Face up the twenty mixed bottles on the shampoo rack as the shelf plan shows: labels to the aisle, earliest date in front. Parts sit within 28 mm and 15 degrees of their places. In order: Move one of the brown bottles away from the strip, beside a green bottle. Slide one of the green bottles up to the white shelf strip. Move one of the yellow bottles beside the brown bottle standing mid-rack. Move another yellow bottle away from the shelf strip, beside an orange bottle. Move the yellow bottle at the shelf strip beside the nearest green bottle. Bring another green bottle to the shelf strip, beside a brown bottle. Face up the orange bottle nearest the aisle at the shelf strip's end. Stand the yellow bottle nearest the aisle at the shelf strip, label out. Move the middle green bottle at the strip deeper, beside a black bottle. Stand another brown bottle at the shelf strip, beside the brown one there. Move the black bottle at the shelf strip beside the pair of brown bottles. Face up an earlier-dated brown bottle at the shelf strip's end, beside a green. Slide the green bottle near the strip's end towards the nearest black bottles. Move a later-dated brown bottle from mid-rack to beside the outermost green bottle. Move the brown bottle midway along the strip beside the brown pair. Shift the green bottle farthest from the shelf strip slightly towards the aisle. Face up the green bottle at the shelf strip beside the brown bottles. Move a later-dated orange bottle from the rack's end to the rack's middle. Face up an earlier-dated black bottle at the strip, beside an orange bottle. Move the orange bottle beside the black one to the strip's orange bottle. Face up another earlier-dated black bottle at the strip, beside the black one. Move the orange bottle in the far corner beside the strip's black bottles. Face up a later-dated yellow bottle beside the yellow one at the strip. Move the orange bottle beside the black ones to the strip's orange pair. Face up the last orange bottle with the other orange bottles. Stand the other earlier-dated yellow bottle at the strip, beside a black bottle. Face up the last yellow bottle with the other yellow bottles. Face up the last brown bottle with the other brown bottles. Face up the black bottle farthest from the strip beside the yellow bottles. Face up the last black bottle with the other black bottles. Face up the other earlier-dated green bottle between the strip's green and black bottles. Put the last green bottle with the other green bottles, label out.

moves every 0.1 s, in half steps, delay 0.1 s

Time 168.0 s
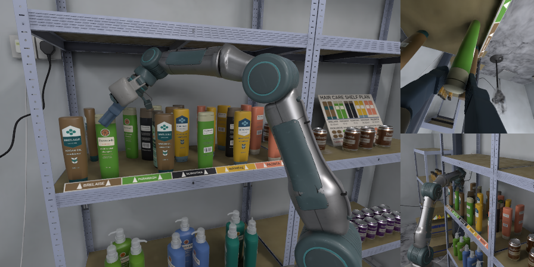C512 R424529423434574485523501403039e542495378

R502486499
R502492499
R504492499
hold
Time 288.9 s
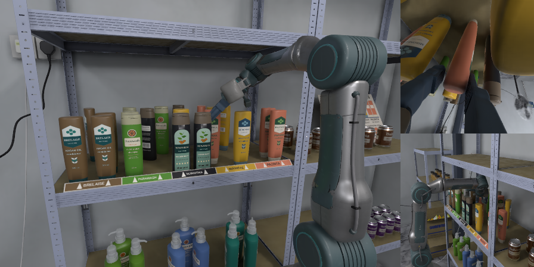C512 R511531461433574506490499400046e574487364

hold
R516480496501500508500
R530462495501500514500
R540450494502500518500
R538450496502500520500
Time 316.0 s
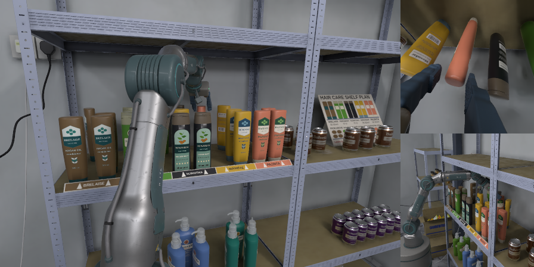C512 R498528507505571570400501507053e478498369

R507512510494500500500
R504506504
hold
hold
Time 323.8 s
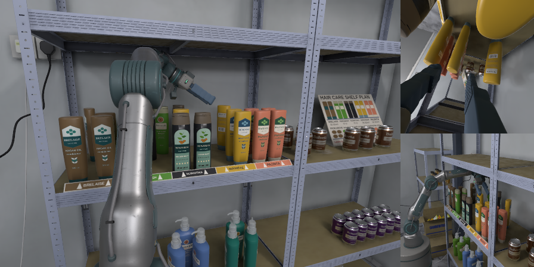C512 R506516478579557522473500596053e464499372

R389498486
R394500487
R400498485500502500500
R418498488
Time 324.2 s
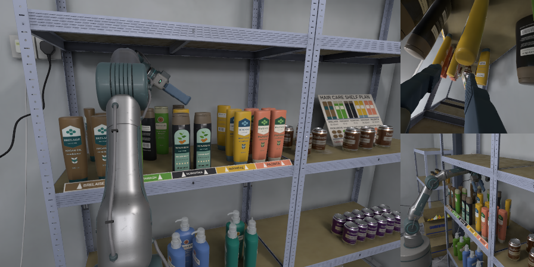C512 R483516476579557521475500597053e455501374

R440500492
R468500496
hold
hold
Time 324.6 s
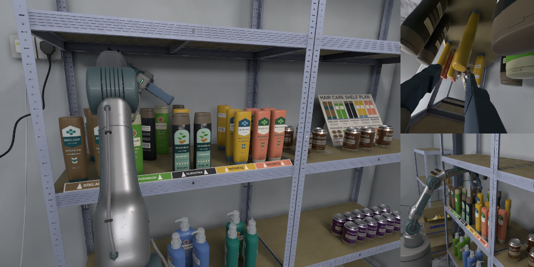C512 R472516474580557520475500597053e451503375

hold
hold
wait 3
R503498497
hold
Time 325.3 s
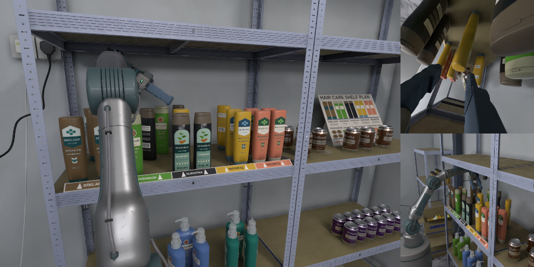C512 R473516475580557520475500597053e452503375

hold
hold
R514516502498502508500
R530534504496502515500
R540544507495500519500
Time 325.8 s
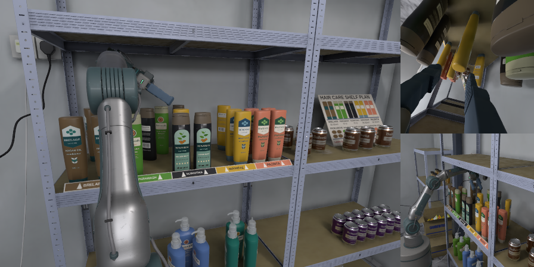C512 R474518475578560519476500597053e453502376

R538542504495500519500
R530538504495500517500
R524530502498500514500
R519522497499500510500
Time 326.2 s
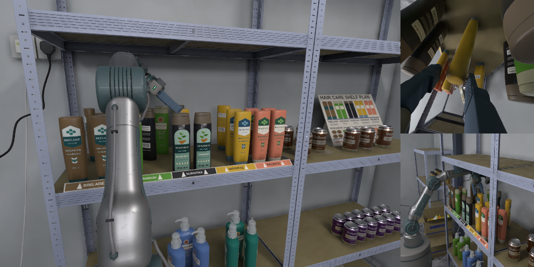C512 R482527477569570516476501597053e458502376

R515514491498500508500
R508506494
hold
hold
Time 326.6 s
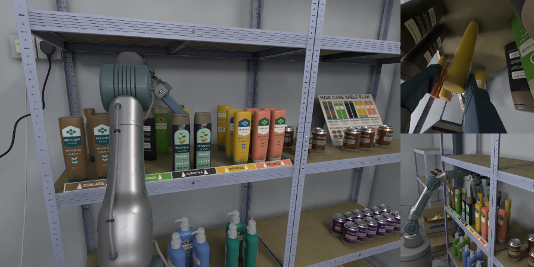C512 R484530476566573516476501597053e460501375

R501496496500500500460
R501496496500500500460
R499496496500500500460
R499498498
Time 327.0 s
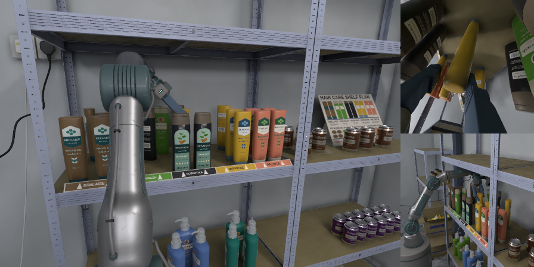C512 R484530476566573516476501597039e460501375

R499498498500500500460
hold
R501496498
R501484498
R501472496
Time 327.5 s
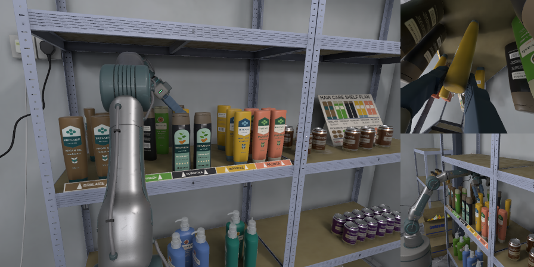C512 R484530476566573515476501597039e460501375

R499472496
R499484496
hold
hold
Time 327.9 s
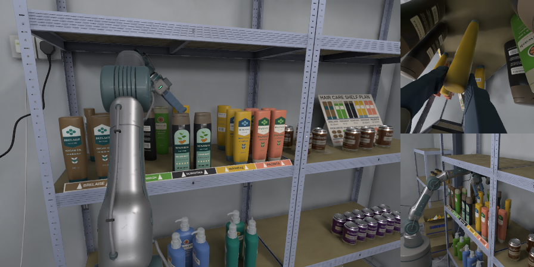C512 R484527476566573516476501597039e459502376

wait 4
R499496496
hold
hold
hold
R524494496499498498500
R553494496497498497500
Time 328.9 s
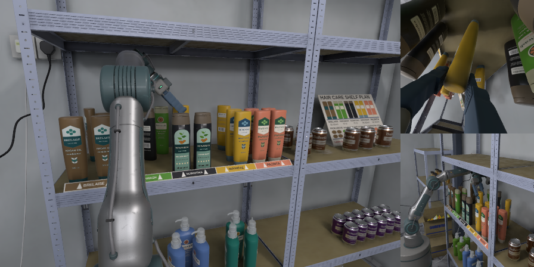C512 R485527476566573516476501597039e460501375

R583496494
R596498493500498500500
R603496490
R600494480500498500500
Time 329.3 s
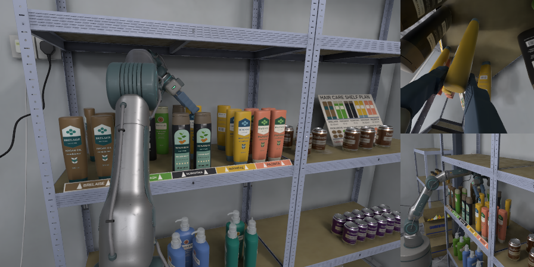C512 R502527475567573516475502597039e467499372

R585494469498498499500
R564494461
R544494453500498500500
R529494451
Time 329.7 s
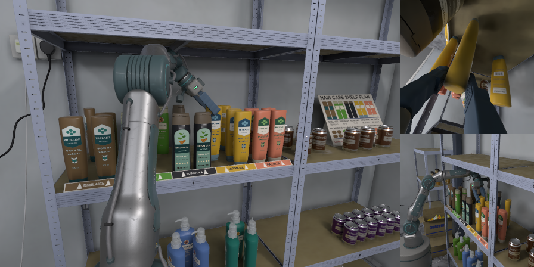C512 R519527469566573516473503596039e472495364

R517494447
R510496449
R506500456
R504502463
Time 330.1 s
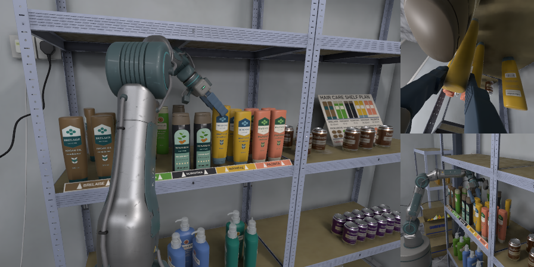C512 R523527459566573517473502596039e472491353

R501506477
R499508489
R499510497
R499508497
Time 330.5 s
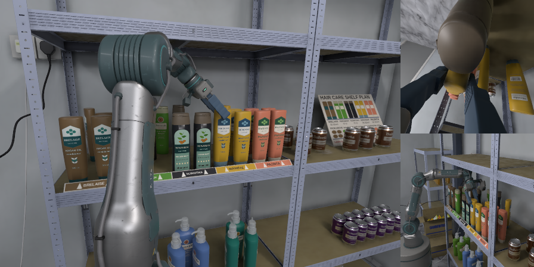C512 R524529455566573517473502596039e472491351

hold
R497498495
hold
hold
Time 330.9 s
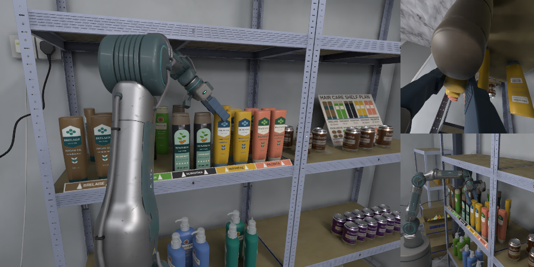C512 R524530455566573517473502596039e472490351

hold
R498498499500500500514
R497498501500500500507
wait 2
R499498497
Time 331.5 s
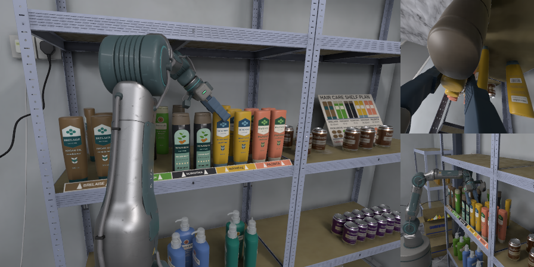C512 R524530456566573517473502596046e472491351

hold
hold
hold
hold
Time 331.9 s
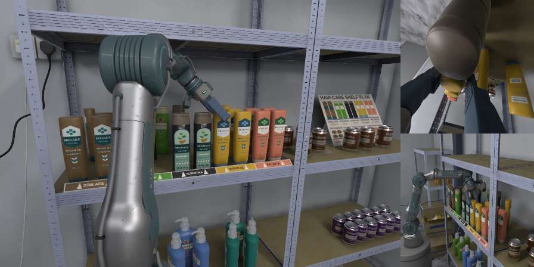C512 R524530456566573517473502596046e472491351

R489484494502500494500
R480472491504500489500
R470462488506500487500
R470460488506500487500
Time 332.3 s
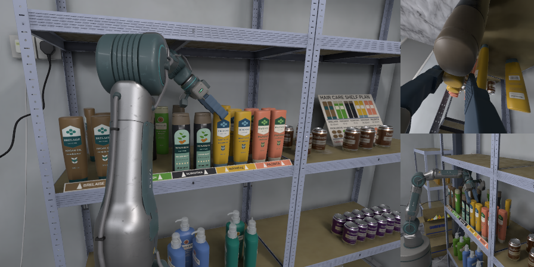C512 R520526455570569518473502596046e471490349

R470458490505500485500
R469460490505500485507
R471462491504500487500
R476466490506500489500
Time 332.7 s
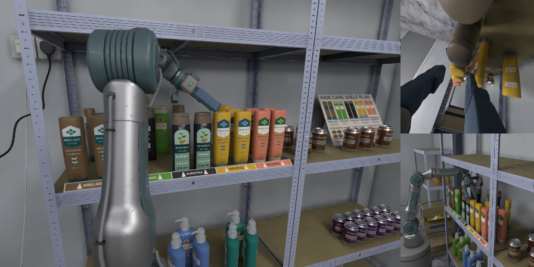C512 R514518454577560521473501596046e469489346

R485480493
hold
hold
hold
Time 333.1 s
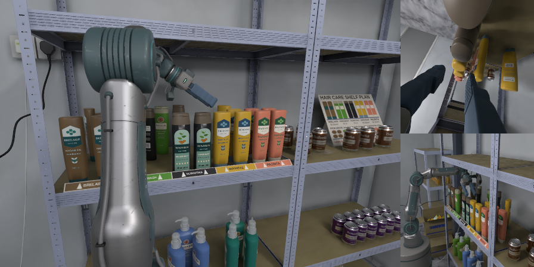C512 R512516453579558522473500596053e468489345

hold
R501498496501500498500
hold
R499496498
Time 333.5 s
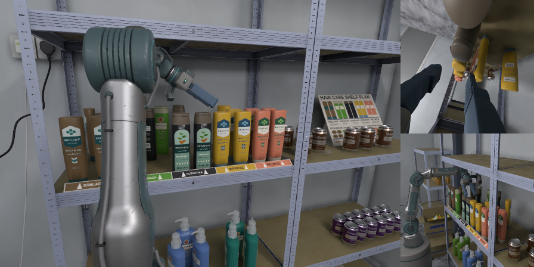C512 R513516453579557522473500596053e468489345

hold
R499498498 B500497500
B500488500
B500474500
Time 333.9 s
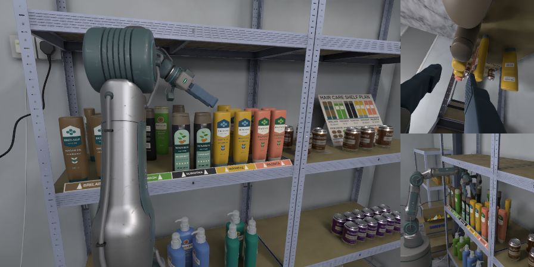C512 R513516453579557522473501596053e470489346

B500460500
B501449500
B501442500
B500438500
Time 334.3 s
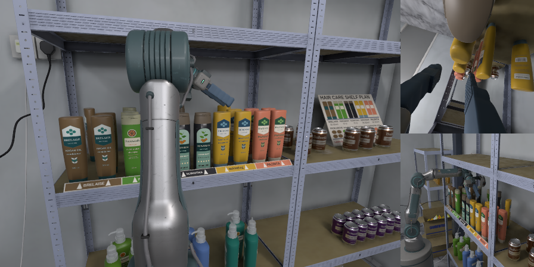C512 R533516459579557522473501596053e489489352

B500437500
B501440500
B501447500
B500456500
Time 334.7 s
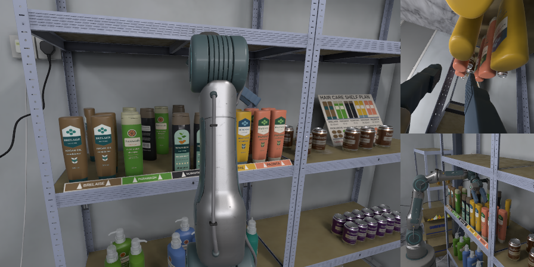C512 R558516467579557522473501596053e513489359

B500468500
R495496494500500500500 B500483500
hold
hold
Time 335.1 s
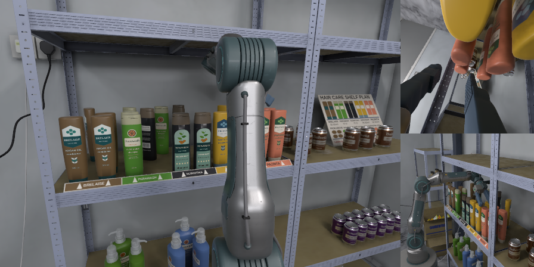C512 R565516469579558522473501596053e521489361

hold
hold
hold
hold
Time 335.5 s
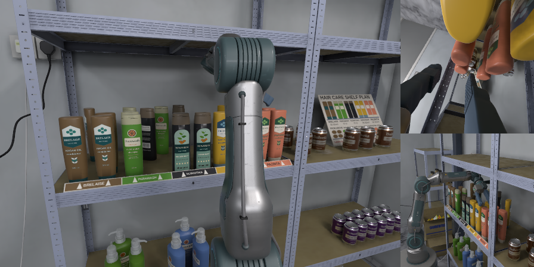C512 R565516469579558522473501596053e521489361

hold
R494498500500492500500
R487498502502482501500
R480496504503474499500
R474496507501468498500
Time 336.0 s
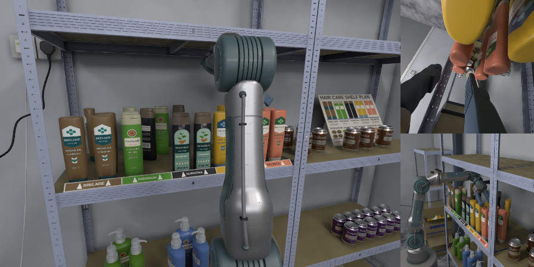C512 R564516470577557528465500594053e522488356

R472498510500462500500
R472498511501460503500
R473496509502460501500
R473496511500460500500
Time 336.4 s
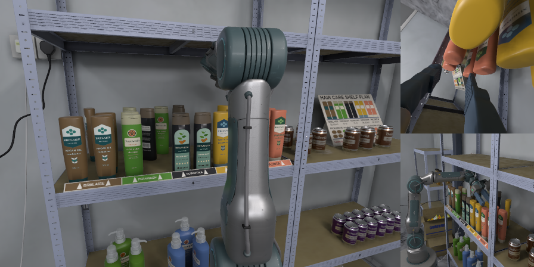C512 R558516472567557548441500581053e523487346

R476496511500460500500
R479498510501460501500
R480498510501460501500
R479498512498460501500
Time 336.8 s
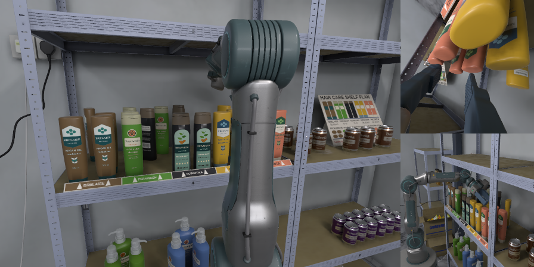C512 R553516475550557565421500561053e523487338

R479498512498460501500
R480496514501460502500
R483496510501460502500
R484498513500460500500
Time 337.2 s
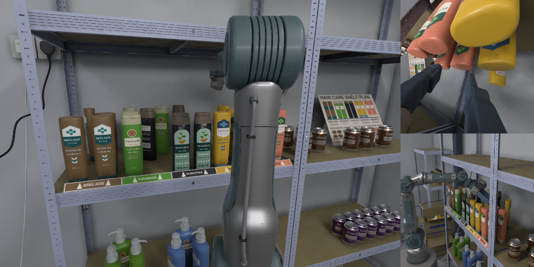C512 R549516478529557577407500536053e523487335

R484498514500460500500
R483498516500460500500
R485498517500460500500
R484498518500460500500
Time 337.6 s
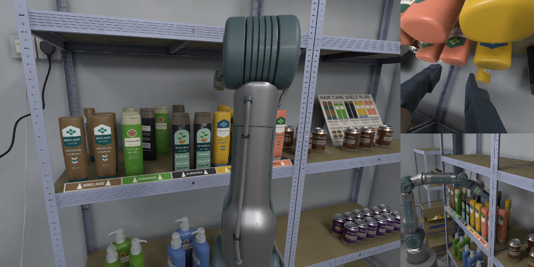C512 R546516482507557582400501508053e523487338

R484496516502460500500
R485496519502460500500
R483496520502460500500
R484498521500460500500
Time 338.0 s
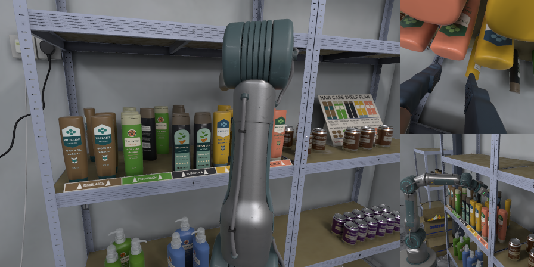C512 R543516486483557580402501479053e525487346

R485498523500460500500
R485496524500460500500
R485498524499460502500
R487498525501460503500
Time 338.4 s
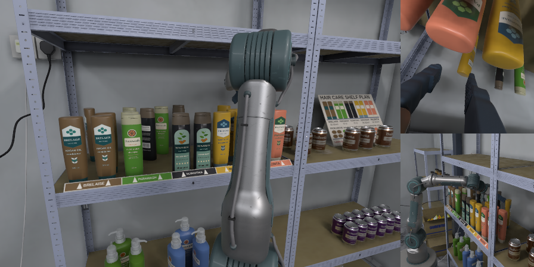C512 R540516492461558572412501452053e531489360

R488498528502460501500
R488498528500462500500
R488496527500464500500
R491496524501466501500
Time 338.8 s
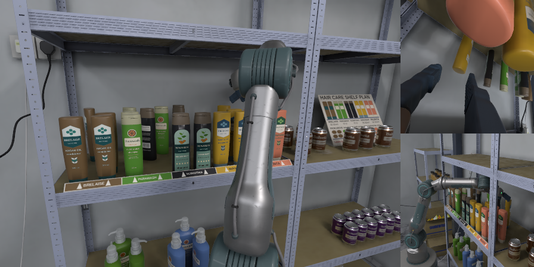C512 R537516498442558558429500429053e539495377

R492496521501470501500
R494498515501478502500
R496498505501488502500
hold
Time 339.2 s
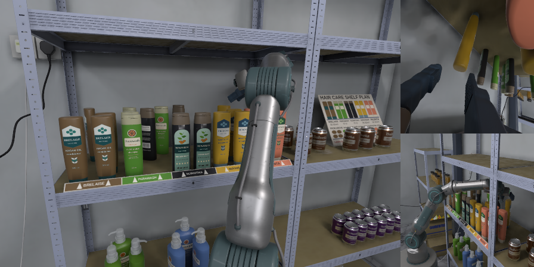C512 R536516503432557546444500417053e544502389

hold
hold
hold
hold
R484516505496502493500
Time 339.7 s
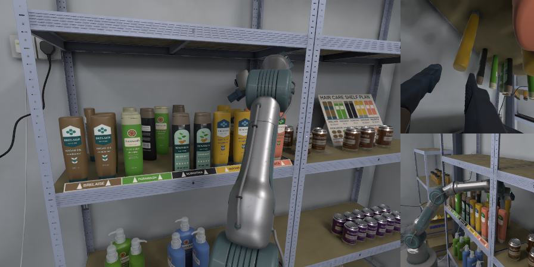C512 R536516503432557545445500417053e544502389

R471536514493502486500
R462546518491500482500
R466544517489500483500
R472538516490500485500
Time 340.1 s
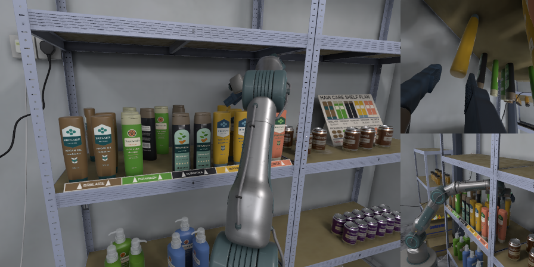C512 R531524506437566542444501417053e541503393

R477530513492500488500
R485522510495500492500
R492514510496500493500
R496506505
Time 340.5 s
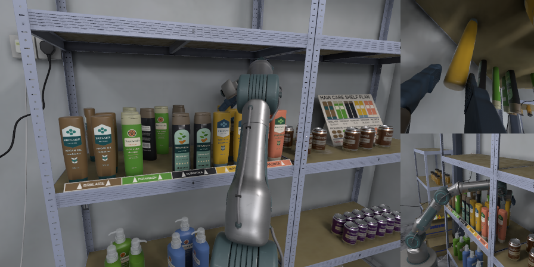C512 R527530510443573538444500417053e539505397

hold
R498498497
R498496497502500499460
R498496497502500499460
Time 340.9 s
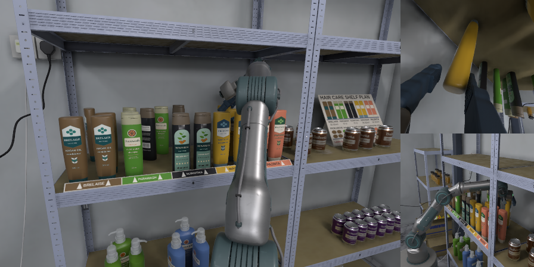C512 R527531510444573538444501417053e539506397

R498496497500500500460
R499498498500500500460
R499498498500500500490
R499498498500500500490
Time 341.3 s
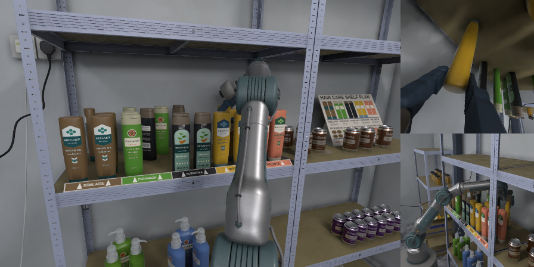C512 R527531510444573538445501417039e539506397

R498496497500500500490
R498484497
R498472497
R499474496
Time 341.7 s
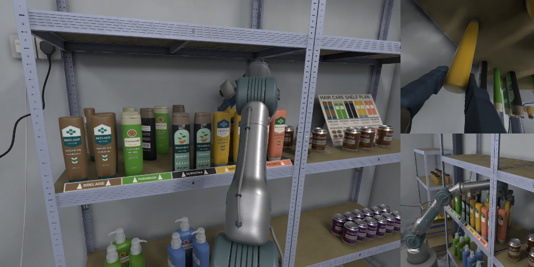C512 R527529511444574537444500417039e539507398

R499484496
hold
hold
hold
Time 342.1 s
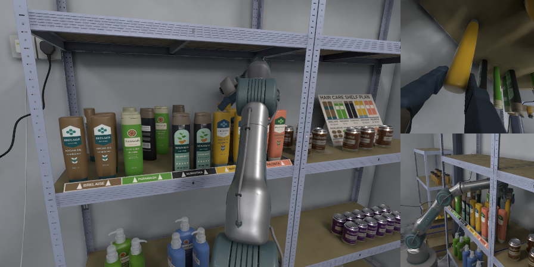C512 R527527511444573538445500417039e539507399

R495494492502508499500
R491492489502518499500
R484490484500528500500
R483494483497534500500
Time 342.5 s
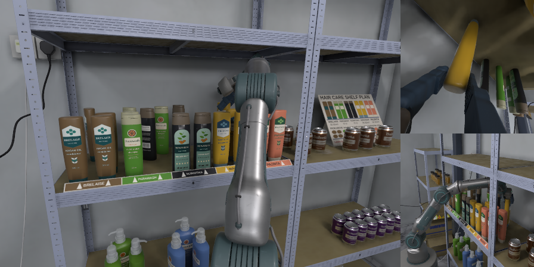C512 R525527509448573544435500424039e536502391

R482496481499538498500
R483496480500538500500
R483494480500538500500
R485494481500538500500
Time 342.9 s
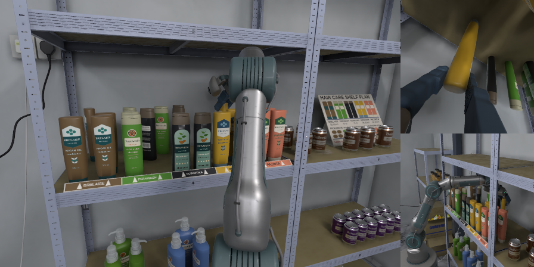C512 R522527506462574556417499445039e530494378

R483494482501538498500
R484496480501540498500
R484496479500540500500
R483494478500538500500
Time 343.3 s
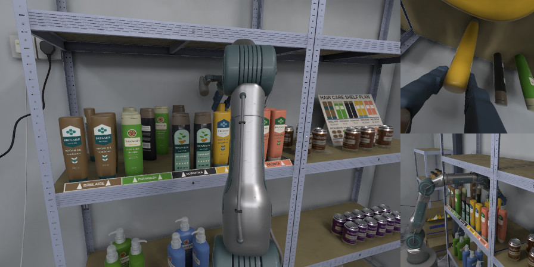C512 R519527503480574565404500471039e525491367

R484494478500538500500
R485494478500538500500
R485496477500538500500
R486496477500538500500
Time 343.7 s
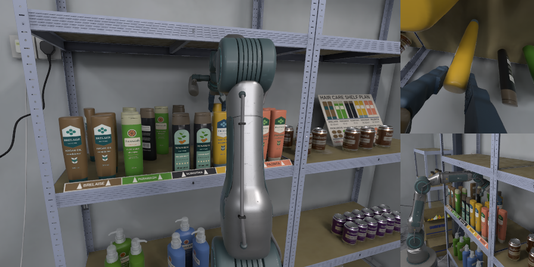C512 R515527499499574568400500499039e522489361

R486496478500540500500
R487496479500540502500
R489494477502538502500
R491496475502538500500
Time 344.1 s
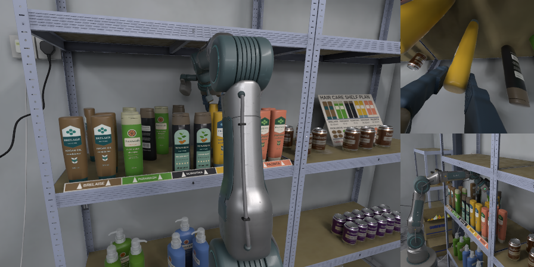C512 R513527495518574565404499527039e519489360

R491496476500540500500
R491496476500540500500
R493498475500538500500
R495496473500538500500
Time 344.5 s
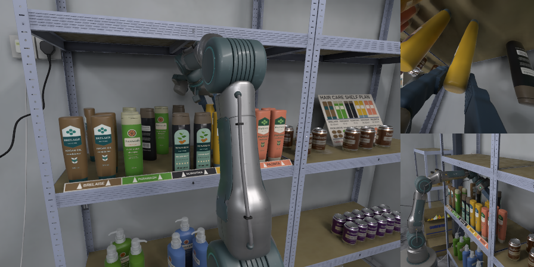C512 R511527490536574558415500553039e516490363

R495496473500540500500
R494498472500540500500
R500498469500538500500
R507498467500538500500
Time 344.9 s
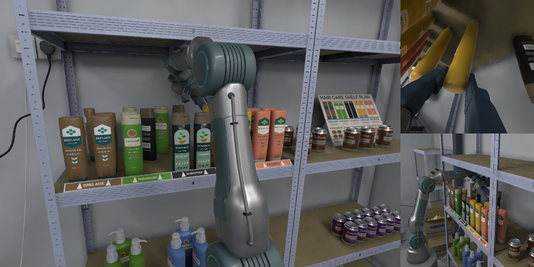C512 R510527484550574545434499575039e512491368

R513496466500540500500
R518498466498540499500
R523496467498536499500
R527498467500532500500
